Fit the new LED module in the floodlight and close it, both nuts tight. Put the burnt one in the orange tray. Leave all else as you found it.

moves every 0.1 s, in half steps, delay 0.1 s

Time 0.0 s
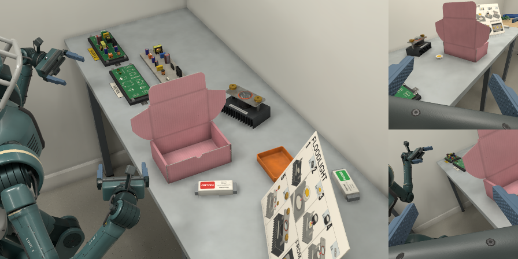C538 R430770558485512598598512514110e385816491 L375770689588507454453526416110e297829687

hold
R500498500 L500496500
R500490500e500488500 L500488500e500488500
R500478500e500476500 L500478500e500478498
R500466500e500466500 L500468500e500466496
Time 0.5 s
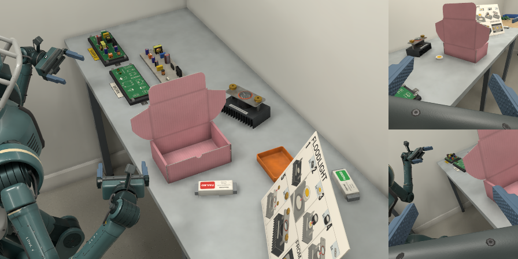C538 R430769558485512598598512514110e385815491 L375769689588507454453526416110e297828688

R500458500e500460500 L500460500e500460500
R500450500e504452498 L500450500e501452508
R500448500e506452497 L500446500e501452510
R500454500e502456500 L500452500e500456504
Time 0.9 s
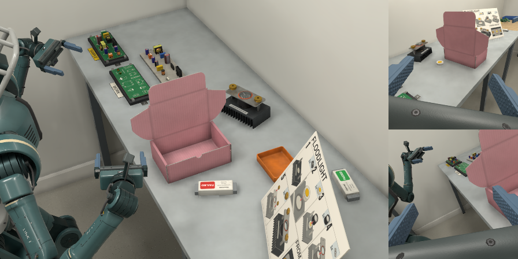C538 R430759558485513598598512514110e386806491 L375759689588508454453526416110e297820688

R500456500e500458500 L500458500e500458500
R500458500e500458500 L500460500e500460500
R500460500e500460500 L500462500e500460498
R500460500e500460500 L500460500e500460500
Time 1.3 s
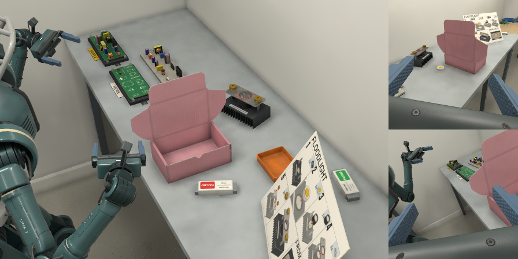C538 R430750558485513598598512513110e386797491 L375750689588507454453526416110e297810689

R500460500e500460500 L500460500e500460500
R500462500e498462502 L500462500e500462498
R500460500e498460502 L500460500e500460498
R500460500e498458500 L500458500e500458498
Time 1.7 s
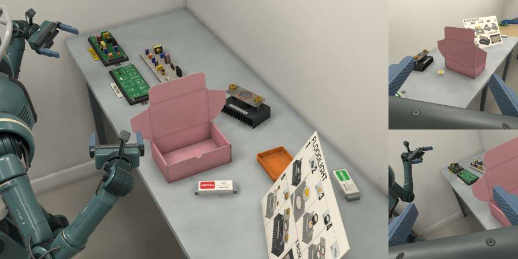C538 R430741558485512598598512513110e386788491 L375741689588507454453526416110e297802689

R500456500e500456500 L500456500e500456502
R500458500e500458500 L500458500e500458500
R500458500e500458500 L500458500e500458500
R500460500e498458500 L500460500e500458498
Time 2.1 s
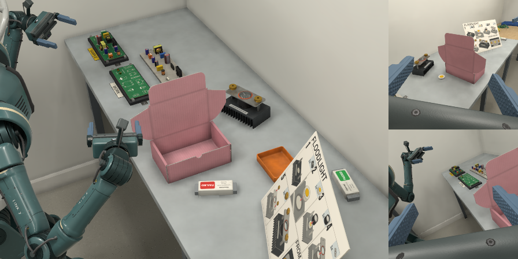C538 R430731558485513598598512514110e386779491 L375732689588508454453526416110e297793689

R500458500e500458500 L500458500e500458498
R500458500e500458502 L500460500e500458498
R500464500e496462502 L500464500e499460494
R500474500e492468503 L500474500e499468488
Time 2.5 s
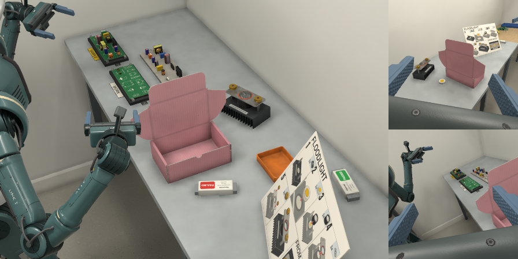C538 R430723558485513598598512514110e386770491 L375724689588507454453526416110e297784689

R500486500e494482503 L500486500e499482492
hold
hold
hold
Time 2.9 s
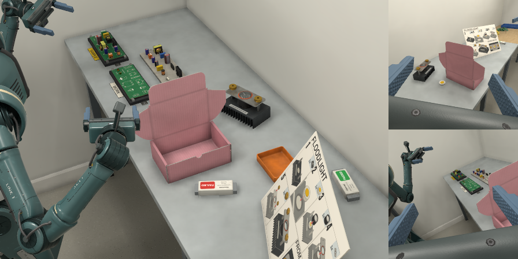C538 R430720558485512598598512513110e385766491 L375721689588508454453526416110e297779687

hold
L500498500
B502500497
B511499488
B524497474
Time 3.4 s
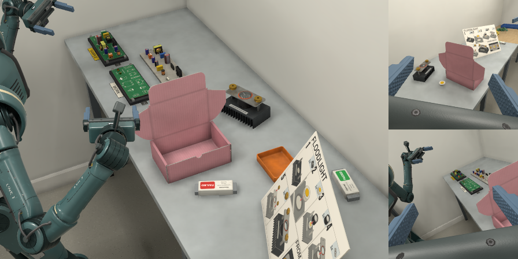C538 R430720557485512598598512513110e385766491 L376720689588507453453526416110e298779687

B537495460
B548493447
B556491439
B562490433
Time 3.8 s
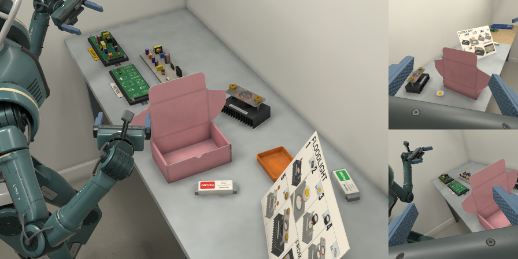C538 R441720547498513599599512500110e388766488 L405720685581507442442526423110e322779693

B563489431
B562489431
B558490435
B550492444
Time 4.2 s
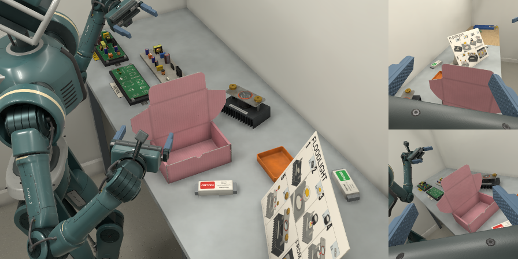C538 R458720529519513597597512480110e393766482 L450720670568508427428526436110e370779695

B541494454
B530496467
B516498481
hold
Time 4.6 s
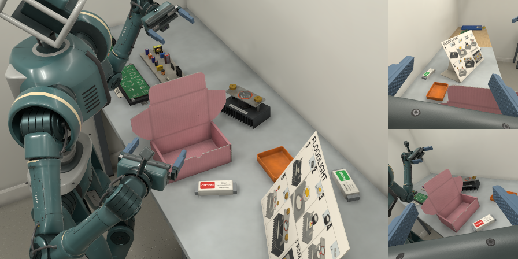C538 R465720516530512594594512468110e395766477 L475720657558508419420526446110e402779691

hold
hold
hold
hold
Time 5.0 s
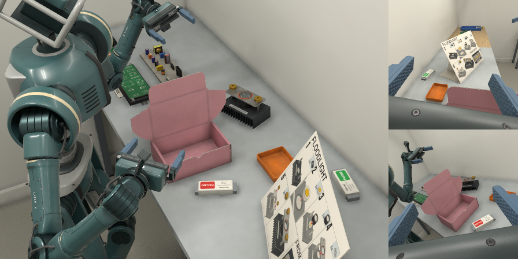C538 R464720516531512594594512468110e395766476 L474720657558507419420526446110e404779691

hold
hold
L513500485500508500500
L527502465502516498500
L541504446504526498500
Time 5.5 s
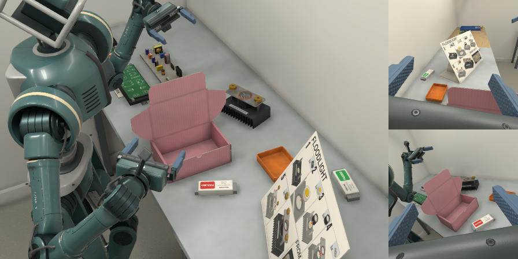C538 R464720515531512594594512468110e395766476 L476720656556507417419526447110e405779691

L547508429506532497500
L550512415512536497500
L551516405516536496460e591470501
L547524401520536498460e596468491
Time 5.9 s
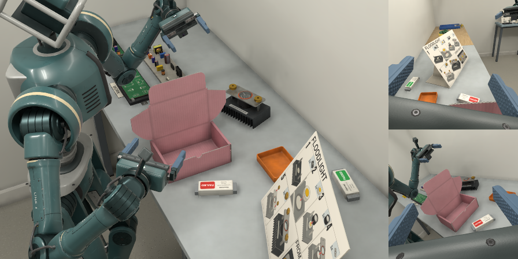C538 R464720515531513594594512468110e395766476 L485722641536511407410530468110e418775694

L543534401526534497460e595466481
L541546406532532497460e590464473
L539558410536530496460
L541574422542528496465
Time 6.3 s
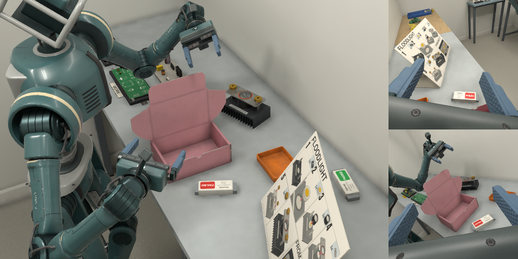C538 R464720515531513594594512468110e395766476 L495729620512528405406535498077e438768690

L544586437548524495500
L547594463552520495500
L551600487554516495500
L556602519556512495500
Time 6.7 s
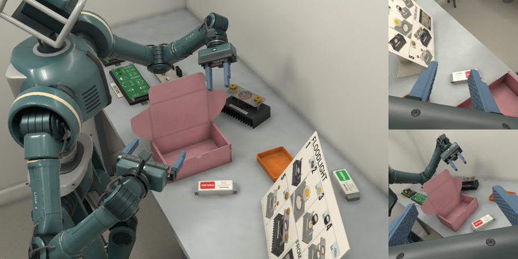C538 R465720515531513594594512468110e395766476 L503746607496558419410533528042e453759683

L559596544556508493500
L559584567552504493500e523470494
L558572583548500493500
L558558595544498496500
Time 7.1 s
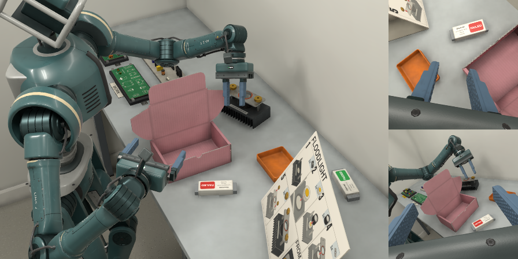C538 R464720515531512594594512468110e395766476 L516766615495585448413522545042e461751680

L554544603540496496500
L549534608538496496500
L545526612536494496500
L541518613532494497500
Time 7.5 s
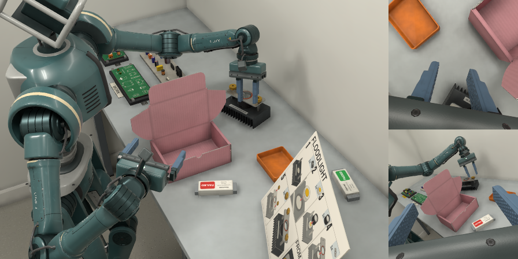C538 R464720515531512594594512468110e395766476 L526776634497596473413511548042e463744682

L537512611528494497500
L528506596522494498500
L519502574516494498500e501488506
L510502541
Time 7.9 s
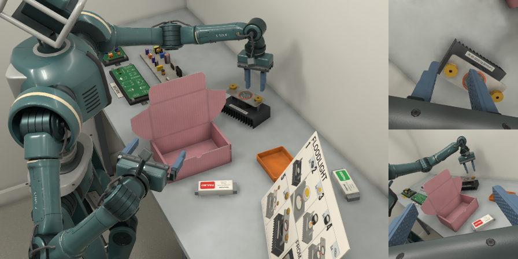C538 R465720515531512594594512468110e395766476 L535779660500600496411501546042e464738685

hold
L500500502502500500500
hold
hold
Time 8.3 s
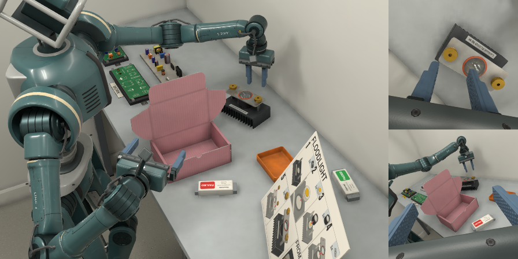C538 R464720515531512594594512468110e395766476 L536780665500600500410500544042e464738685

hold
L502500498
Le501480510
L500500498e500468518
Le500466518
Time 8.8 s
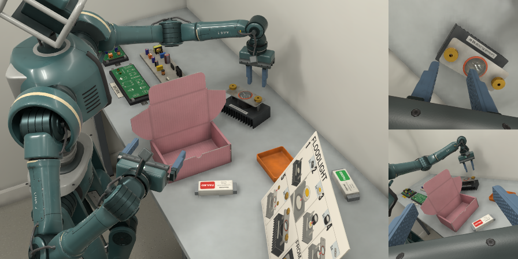C538 R465720515531512594594512468110e395766476 L536779665500600501410500544042e465736686

Le499470514
L500500498e501468512
Le501468510
Le501466508
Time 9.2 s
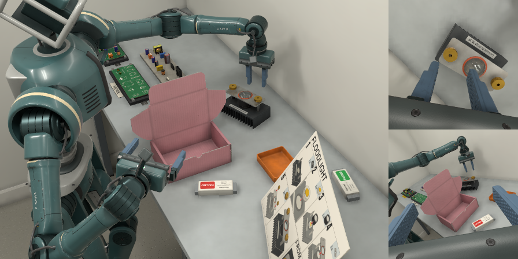C538 R464720515531512594594512468110e395766476 L536780665500600501410500544042e465729689

Le503466506
hold
hold
hold
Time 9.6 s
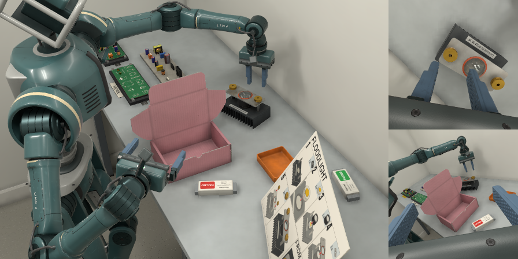C538 R464720515531512594594512468110e395766476 L536779665500600501410500544042e465723690

L502520496
L505542493
L505558493
L503560494500498500500
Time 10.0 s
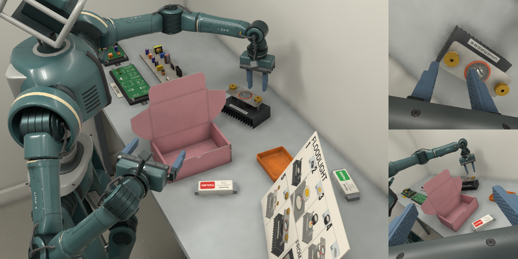C538 R464720515531512594594512468110e395766476 L537785664500600501410500544042e465725689

L502550496
L500536500
L500520502
L500508500
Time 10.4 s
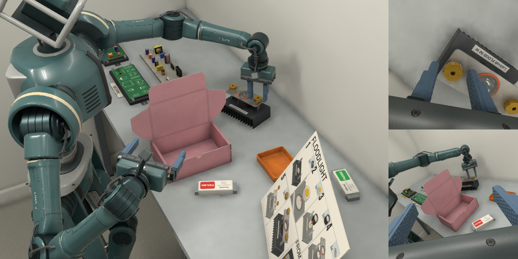C538 R464720515531512594594512468110e395766476 L537795664500600500410500544042e466730687

hold
L500498500500500500460
L500498500500500500460
L500498500500500500460
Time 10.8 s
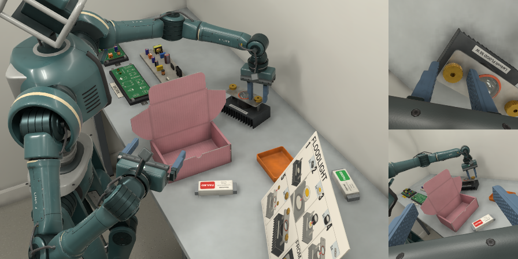C538 R464720515531512594594512468110e395766476 L537795664500600501410500544038e466730687

L500500500500500500467
L500500500
hold
L500500500500492500500
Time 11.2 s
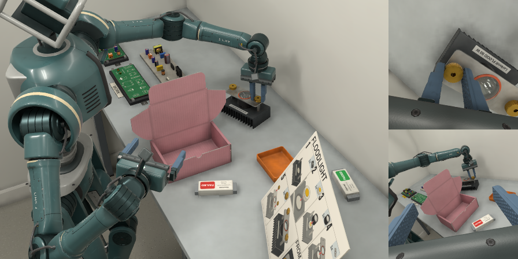C538 R464720515531512594594512468110e395766476 L537795664500600500410500544027e466730687

L500500500500454502500
L500500500498420502500
L500500500500436502500
hold
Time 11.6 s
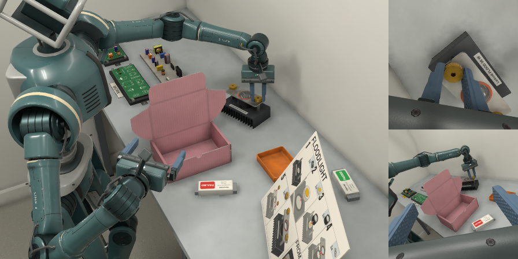C538 R464720515531512594594512468110e395766476 L537795664500600500401500515027e466730687

L500500500500496500500
hold
hold
L500500500500456502500
L500500500500410502500
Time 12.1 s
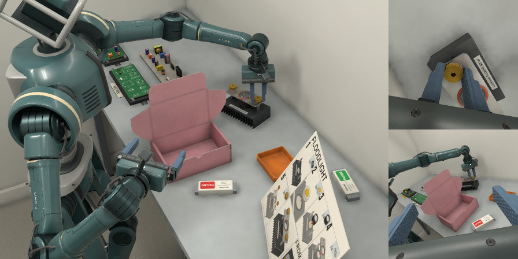C538 R464720515531512594594512468110e395766476 L537795664500600500400500504027e466730687

L500500500500390502500
L500500500498388504500
L500500500498388504500
L500500500498390504500
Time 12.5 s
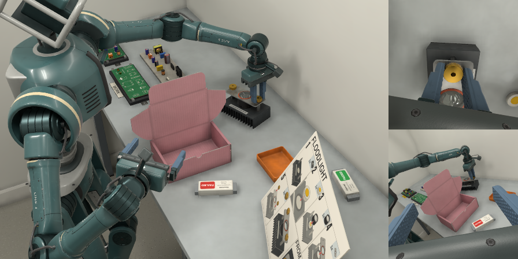C538 R464720515531512594594512468110e395766476 L537795664500600500423500437027e466731687

L500500500498390502500
L500500500498388502500
L500500500498388502500
L500500500498390502500
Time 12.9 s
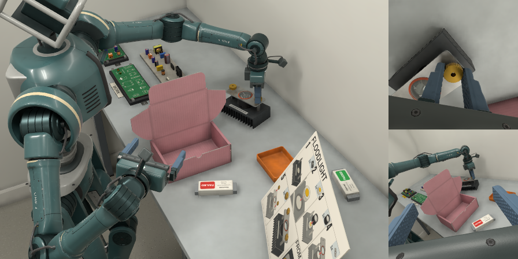C538 R464720515531512594594512468110e395766476 L537795664500600500493501400027e466732687

L500500500498388502500
L500500500498388502500
L500500500498390502500
L500500502500390504500
